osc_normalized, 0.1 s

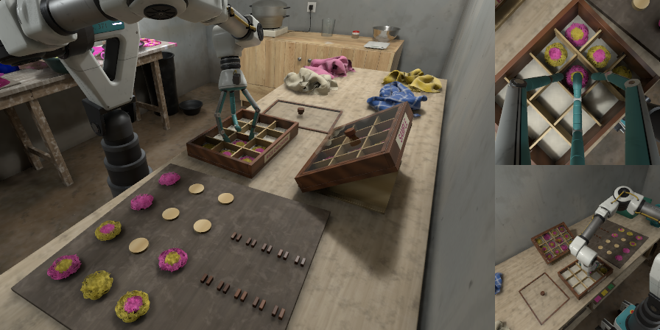R 394 162 33, 28 -25 -93, -92 -33 -19, 60, tips 0 -39 200, 34 20 200, 27 -15 166. Base. Camera 879 -474 472, -48 68 -56, 82 57 -1

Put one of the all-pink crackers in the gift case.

[0.000, 0.000, 0.000, 0.000, 0.000, 0.000, 0.31, 0.000, 0.000, 0.000, 0.000, 0.000, 0.000, 0.000, 0.000, 0.000, 0.000, 0.000, 0.000]
